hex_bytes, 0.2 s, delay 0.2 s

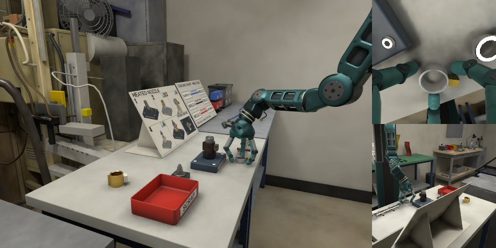R 216 354 881, 0 100 0, 99 0 17, 53, tips 0 -34 152, 31 18 152, -29 17 152. Base. Camera 369, 0 24 97, 100 0 0

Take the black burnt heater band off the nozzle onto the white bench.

8008007EE80080080096A8007C180082181A8047D0817800800800800
